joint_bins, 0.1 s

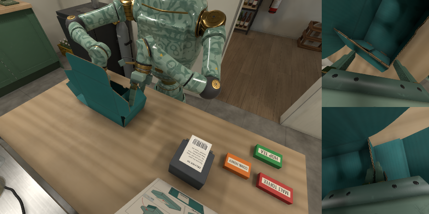R joints 89 36 -93 111 84 -97 108, 529 -137 34, 42 -3 -91, -1 -100 3, 3. L joints 69 25 -59 119 102 -142 53, 483 87 98, 40 -4 -92, -89 -27 -38, 110. Torso joints 285. Base. Camera 830 408 550, -58 -33 -74, -52 86 2

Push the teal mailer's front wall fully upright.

128 128 128 128 128 128 128 0 132 125 124 124 127 132 114 255 128 128 128 128
